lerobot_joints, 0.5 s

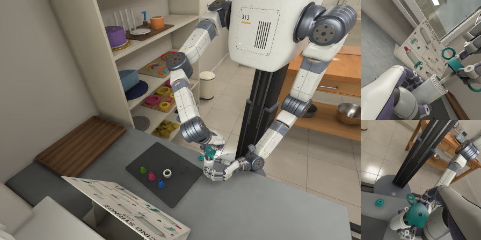R joints 63 -4 -90 54 99 -93 -118, 437 66 183, 1 -2 -100, -100 7 -2, 46, tips 15 16 124, 24 77 125, 6 76 125, -10 42 56, -22 42 51. L joints -12 -3 -2 62 -34 44 111, 438 64 80, 47 -88 0, -88 -47 -3, 36, tips 15 -20 124, 21 -71 125, 4 -71 125, -12 -72 121, -28 -69 109. Torso joints 898. Camera 840 399 787, -47 -61 -64, -76 65 -6
{"right_j1.pos": 63.2, "right_j2.pos": -3.8, "right_j3.pos": -90.4, "right_j4.pos": 53.6, "right_j5.pos": 99.0, "right_j6.pos": -93.1, "right_j7.pos": -118.3, "right_grip.pos": 48, "right_thumb_x.pos": 15.4, "right_thumb_y.pos": 15.9, "right_thumb_z.pos": 124.3, "right_index_x.pos": 23.8, "right_index_y.pos": 76.9, "right_index_z.pos": 125.1, "right_middle_x.pos": 6.2, "right_middle_y.pos": 76.2, "right_middle_z.pos": 125.0, "right_ring_x.pos": -9.7, "right_ring_y.pos": 42.1, "right_ring_z.pos": 56.1, "right_little_x.pos": -21.7, "right_little_y.pos": 41.8, "right_little_z.pos": 50.8, "left_j1.pos": -11.6, "left_j2.pos": -2.8, "left_j3.pos": -2.4, "left_j4.pos": 61.9, "left_j5.pos": -34.5, "left_j6.pos": 44.4, "left_j7.pos": 111.5, "left_grip.pos": 38, "left_thumb_x.pos": 15.2, "left_thumb_y.pos": -20.0, "left_thumb_z.pos": 124.4, "left_index_x.pos": 21.4, "left_index_y.pos": -71.2, "left_index_z.pos": 125.2, "left_middle_x.pos": 4.1, "left_middle_y.pos": -71.4, "left_middle_z.pos": 125.4, "left_ring_x.pos": -12.1, "left_ring_y.pos": -71.9, "left_ring_z.pos": 121.2, "left_little_x.pos": -28.0, "left_little_y.pos": -68.6, "left_little_z.pos": 109.1, "t1.pos": 898.5}

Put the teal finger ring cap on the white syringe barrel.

{"right_j1.pos": 62.0, "right_j2.pos": -4.5, "right_j3.pos": -90.8, "right_j4.pos": 51.4, "right_j5.pos": 98.2, "right_j6.pos": -92.4, "right_j7.pos": -120.0, "right_grip.pos": 32, "right_thumb_x.pos": 16.4, "right_thumb_y.pos": 37.8, "right_thumb_z.pos": 119.3, "right_index_x.pos": 22.5, "right_index_y.pos": 65.3, "right_index_z.pos": 123.2, "right_middle_x.pos": 6.0, "right_middle_y.pos": 64.7, "right_middle_z.pos": 122.1, "right_ring_x.pos": -9.9, "right_ring_y.pos": 42.2, "right_ring_z.pos": 56.0, "right_little_x.pos": -21.4, "right_little_y.pos": 41.8, "right_little_z.pos": 50.7, "left_j1.pos": -11.5, "left_j2.pos": -2.9, "left_j3.pos": -2.4, "left_j4.pos": 61.8, "left_j5.pos": -34.5, "left_j6.pos": 44.4, "left_j7.pos": 111.5, "left_grip.pos": 22, "left_thumb_x.pos": 14.8, "left_thumb_y.pos": -51.9, "left_thumb_z.pos": 114.4, "left_index_x.pos": 20.8, "left_index_y.pos": -55.0, "left_index_z.pos": 121.2, "left_middle_x.pos": 3.9, "left_middle_y.pos": -62.1, "left_middle_z.pos": 122.0, "left_ring_x.pos": -12.5, "left_ring_y.pos": -67.6, "left_ring_z.pos": 120.1, "left_little_x.pos": -28.0, "left_little_y.pos": -67.5, "left_little_z.pos": 108.9, "t1.pos": 898.4}
